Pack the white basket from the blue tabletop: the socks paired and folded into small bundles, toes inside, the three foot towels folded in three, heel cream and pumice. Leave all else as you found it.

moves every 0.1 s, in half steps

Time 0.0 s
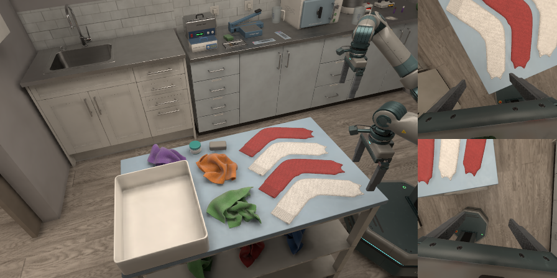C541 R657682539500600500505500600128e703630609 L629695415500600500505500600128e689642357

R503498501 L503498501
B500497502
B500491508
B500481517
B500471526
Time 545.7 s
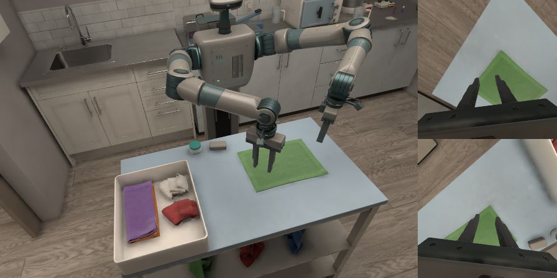C541 R540694428500600501414499550047e466620470 L609697471493600504451500413047e651612543

hold
hold
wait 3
R496496501
hold
hold
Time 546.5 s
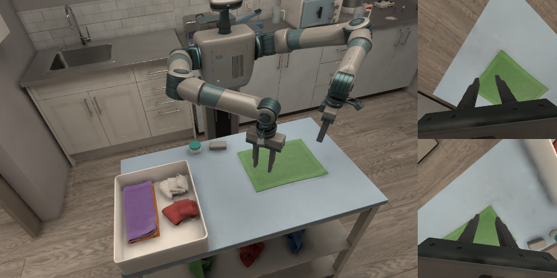C541 R540694428500600501413500550047e466620470 L609697472493600504450500413047e652612544

R523502511500488500500 L478500522499514498500
R551508519498476501500 L459504541499528498500e496490499
R575514528498466501500 L443510557499540496500e495492497
R582518530497462499500 L439514558499542496500e494494496
R582524530497462499500 L439520556497542497500e496502493
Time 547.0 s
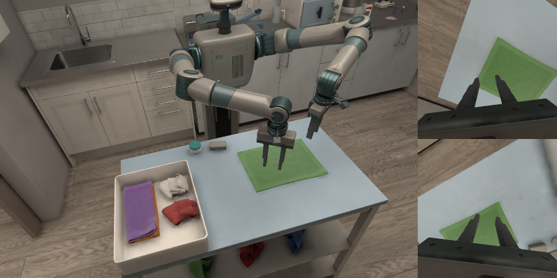C541 R552697432500600500405500533047e474622471 L600699480496600504433500426047e651611544

R581528528497462499500 L439522552497540497500
R579532528497462499500 L440526547497540499500
R581532528497462499500 L441528545497538499500
R583538529496462499500 L442534540497538499500
R589544532496460499500 L439538539497538497500
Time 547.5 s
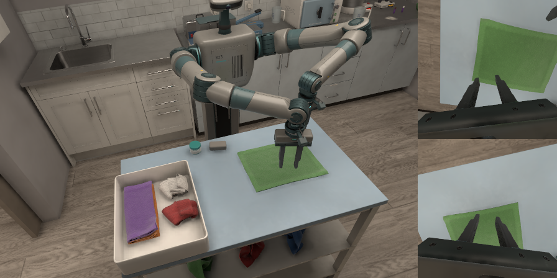C541 R569704437500600498400500506047e490628474 L589705489498600503415500447047e650612542

R593552532494458500500 L438548535497538497500
R591560533494458500500 L441554532495536497500e474522460
R579562528496464499500 L448556526496532499500e477524463
R565562525496470499500 L456556521498526501500
R544558517497478497500 L467554515498520501500
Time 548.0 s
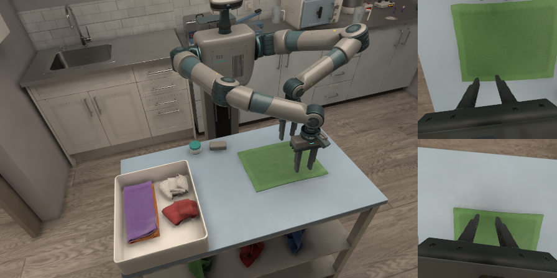C541 R586716443500600496402499480047e507637481 L578716495500600500405500468047e646615535

R528554514497486499500 L478554511500514500500
R513550508499492498500 L486552509500508500500
R508546506499494498500 L491546505500506500500
R503532503 L495532504
hold
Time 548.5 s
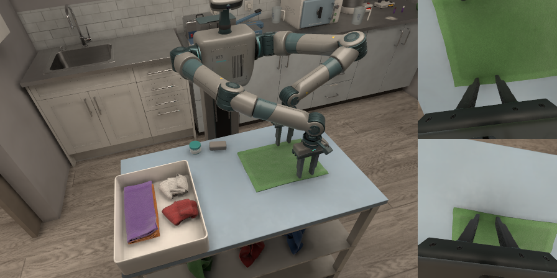C541 R589726444502600495403500474047e512644483 L576726496500600501403500474047e644622531

hold
R497498503
hold
hold
R496502501 L498502501
R496506501 L498508501
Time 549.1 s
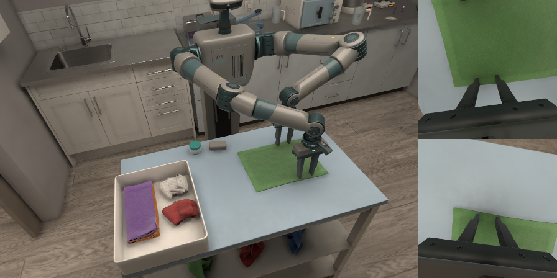C541 R589727444502600495403500474047e511645483 L576727496500600500403500474047e644623531

R496512501 L496512501
R499516503 L497516503
R499516503 L497514503
R499514503 L499514503
R499510503 L499510503
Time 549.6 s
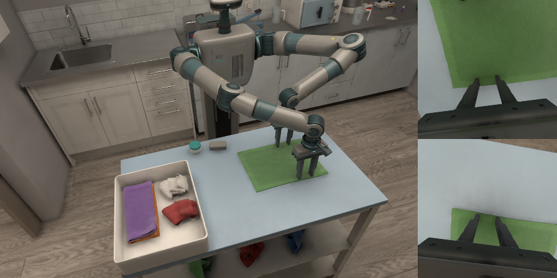C541 R589728444502600495403500474047e512646483 L576728496500600500403500474047e644624530

R499508503 L499508503
L499506503
R497506503500500500500
hold
hold
hold
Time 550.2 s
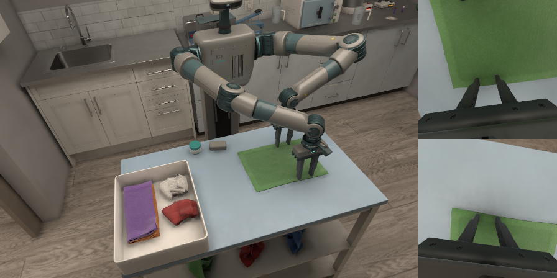C541 R589728444502600495403500474047e512646484 L576728496500600500403500474047e644624530

R499506503500500500494 L499506503500500500494
hold
R497504503 L499504503
hold
R497504503500500500494 L499504503502500499494
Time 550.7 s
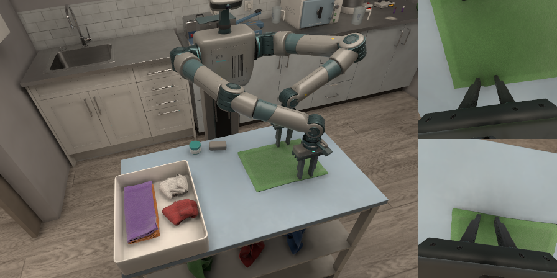C541 R589728444501600495403500474035e512646484 L576728496500600500403500474035e644624531

hold
L499506503
hold
R497506503500500500494 L499504503500500500494
hold
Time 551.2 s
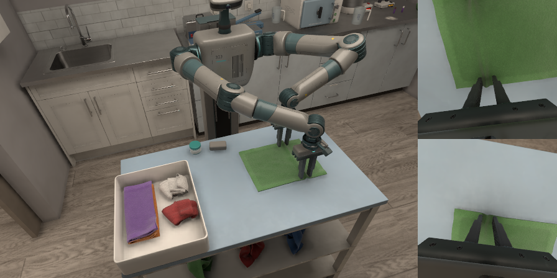C541 R589728444501600495403500474029e512646484 L576728496500600500403500474029e644624530

L499506503
R497504503
R497504503500500500494 L499504503500500500495
hold
L499506503500500500497
R497506503
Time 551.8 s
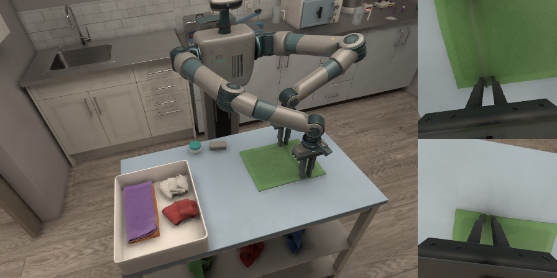C541 R589728444501600494403500474024e512646484 L576728496500600500403500474022e644624531

R497506503500500500494 L499504503502500499496
hold
R497504503 L499506503
hold
R497506503500500500495 L499506503500500500494
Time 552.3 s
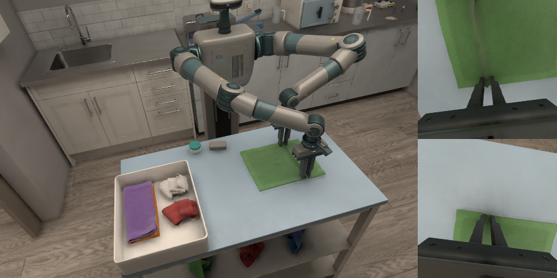C541 R589728444501600494403500474018e512646483 L576728496500600500403500474018e644624530

hold
R496504501502500499497 L499504503
hold
R496506501500500500495 L499506503500500500494
R497506503500500500495 L499506503500500500494
